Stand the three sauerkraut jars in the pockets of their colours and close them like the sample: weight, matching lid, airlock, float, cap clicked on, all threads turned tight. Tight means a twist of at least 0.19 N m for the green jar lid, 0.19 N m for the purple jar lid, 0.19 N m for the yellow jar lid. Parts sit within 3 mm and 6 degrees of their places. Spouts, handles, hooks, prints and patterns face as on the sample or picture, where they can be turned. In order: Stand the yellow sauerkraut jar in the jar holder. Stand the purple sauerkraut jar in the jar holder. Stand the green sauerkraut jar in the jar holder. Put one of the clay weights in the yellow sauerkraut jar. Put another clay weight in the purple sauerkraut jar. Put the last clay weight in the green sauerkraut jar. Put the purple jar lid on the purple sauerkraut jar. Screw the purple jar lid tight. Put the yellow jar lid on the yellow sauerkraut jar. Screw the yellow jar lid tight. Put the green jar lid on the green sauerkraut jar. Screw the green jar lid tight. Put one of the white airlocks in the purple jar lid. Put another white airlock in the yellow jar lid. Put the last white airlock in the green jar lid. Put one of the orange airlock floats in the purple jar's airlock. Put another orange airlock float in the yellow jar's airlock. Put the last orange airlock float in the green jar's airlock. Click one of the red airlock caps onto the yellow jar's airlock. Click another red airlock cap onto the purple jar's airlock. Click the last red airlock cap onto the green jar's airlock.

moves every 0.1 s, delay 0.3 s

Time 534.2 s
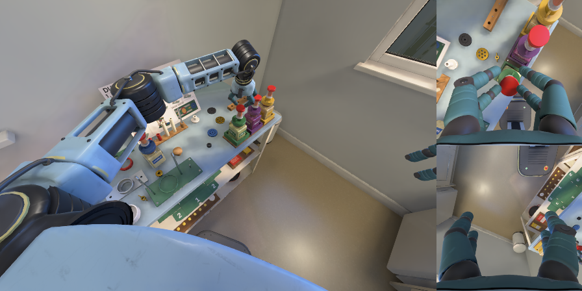C554 R600554274500600500405500531112t519434631i519566631m481566631r481434631e617523203 L523598381512593536595500468029t519523631i519478631m481478631r481522631e451552321 E518554

Lt500495499i500506498m500506498r500494498
Lt500497500i500502500m500502500r500498500
Lt500496499i500506498m500507498r500493498
Lt500501500i500499500m500499500r500501500
Lt500501501i500499501m500499501r500502501
L499503500t500501501r500503501
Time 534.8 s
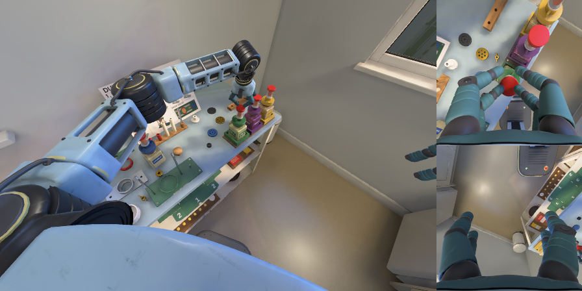C554 R600554274500600500405500531112t519434631i519566631m481566631r481434631e617523203 L524598381512593536595500468015t519516631i519485630m481484630r481515630e452552321 E518554

L499507500
L499509500
L499510500
L499513501
L499515502
hold
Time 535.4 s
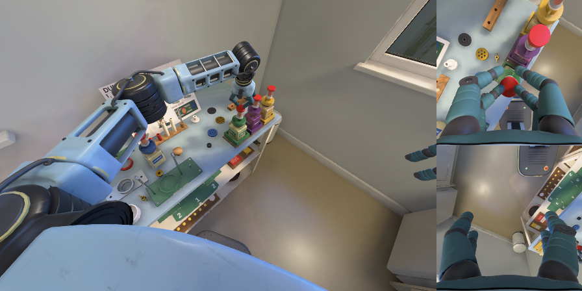C554 R600554274500600500405500531112t519434631i519566631m481566631r481434631e617523203 L524599382512593536595500468016t519516631i519484631m481484631r481516631e452553321 E518554

Lr500501501
hold
Lr500501502
hold
hold
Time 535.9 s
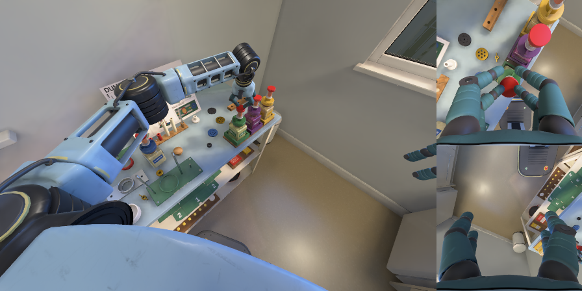C554 R600554274500600500405500531112t519434631i519566631m481566631r481434631e617523205 L524599383512593536595500468016t519516631i519484631m481484630r481516630e453553322 E518554

L499505501m500500502r500501502
L499495501t500501500i500499500m500499502r500503502
L497481500500500500500r500503502
L495468498500500500500t500503500i500496500m500495502r500506502
L490465492499500500500t500503500m500496500r500504500
L486471486498500500500t500504500i500495500m500496499r500504499
L484481485497500501500t500504500m500497499
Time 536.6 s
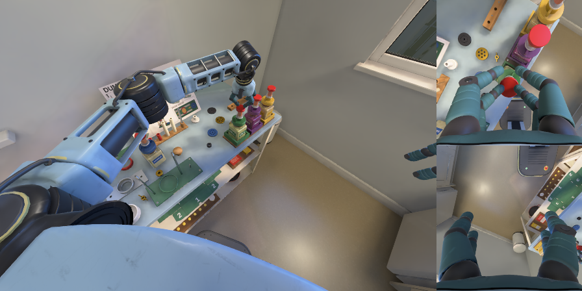C554 R600554274500600500405500531112t519434631i519566631m481566631r481434631e617523203 L524596382512593535595500468018t519517631i519483631m481483632r481518632e452551321 E518554

L483487486497500501500t500504500i500496500m500496499r500503499
L483491487497500501500t500504500i500496500m500496500r500504500
L484492487497500501500t500504500i500495500m500495500r500505500
L483491486496500501500t500504500i500495500m500496500r500505500
L483491485496500501500t500504500i500495500m500495500r500505500
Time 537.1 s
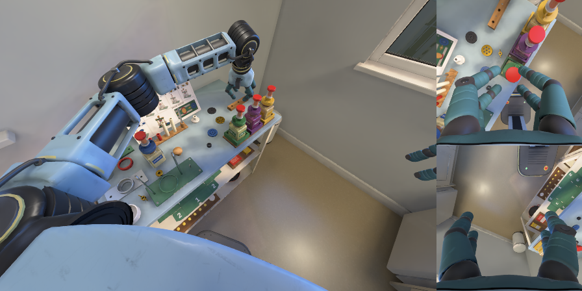C554 R600554274500600500405500531112t519434631i519566631m481566631r481434631e617523203 L519587378511594533595500468028t519522631i519478631m481478631r481522631e447548322 E518554

L483491485496500501500t500504500i500496500m500495500r500504500
L484491486497500501500t500505500i500495500m500495500r500505500
L484491487497500501500t500505500i500495500m500495500
L484491486497500502500t500505500i500495500m500495500r500505500
L483491486496500502500t500504500i500495500m500495500r500505500
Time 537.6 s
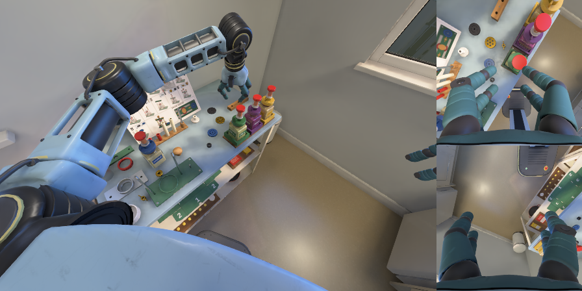C554 R600554274500600500405500531112t519434631i519566631m481566631r481434631e617523203 L512583371510596528595500468042t519529631i519471631m481471631r481529631e439547322 E518554

L483491486t500505500i500495500m500495500r500506500
L483491486496500501500i500495500m500495500
L484491486t500505500i500495500m500495500r500505500
L484491486496500501500t500504500i500496500m500496500r500504500
L484491486496500501500t500505500i500495500m500495500r500506500
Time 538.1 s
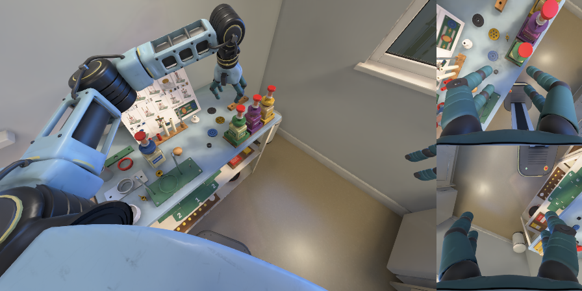C554 R600554274500600500405500531112t519434631i519566631m481566631r481434631e617523203 L506580366508597524595500468055t519536631i519465631m481465631r481535631e434545321 E518554

L484492486
L486492487497500501500
L490495491
L494497495
hold
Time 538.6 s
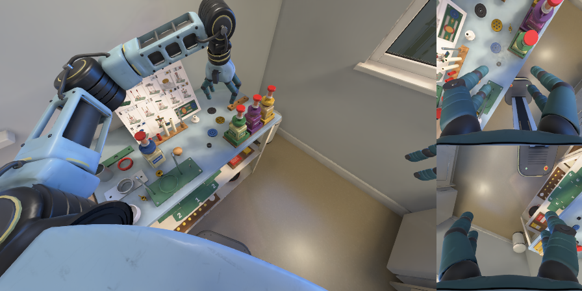C554 R600554274500600500405500531112t519434631i519566631m481566631r481434631e617523203 L500576361507598520595500468068t519542631i519458632m481458631r481542631e429545320 E518554

hold
hold
hold
hold
hold
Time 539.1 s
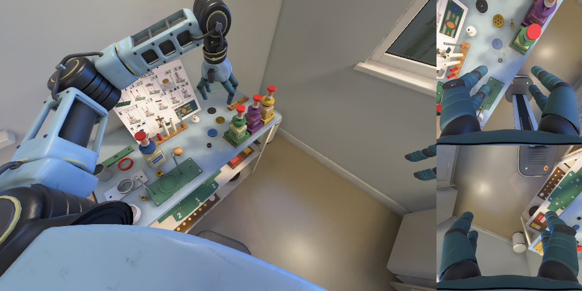C554 R600554274500600500405500531112t519434631i519566631m481566631r481434631e617523203 L498575359506598518595500468070t519543631i519457632m481457631r481543631e427544320 E518554

hold
hold
hold
hold
hold
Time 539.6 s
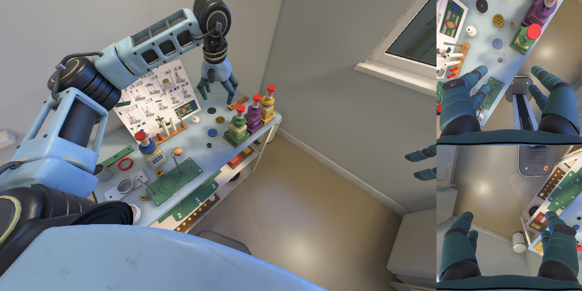C554 R600554274500600500405500531112t519434631i519566631m481566631r481434631e617523203 L498575359506598518595500468070t519543631i519457632m481457631r481543631e427544320 E518554

done
